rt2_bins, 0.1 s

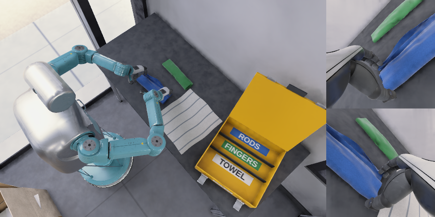R 583 -124 33, 0 0 -100, 99 13 0, 71, tips 15 3 124, 21 90 126, 4 90 125. L 561 98 33, 0 0 -100, -100 -7 0, 71, tips 15 -4 124, 21 -89 126, 4 -89 125. Base. Camera 230 -642 1339, 21 33 -92, 77 -63 -4

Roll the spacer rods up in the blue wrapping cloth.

0 128 129 125 128 128 128 66 128 128 128 128 128 128 128 128 128 128 127 125 128 128 128 68 128 128 128 128 128 128 128 128 128 128 128 128
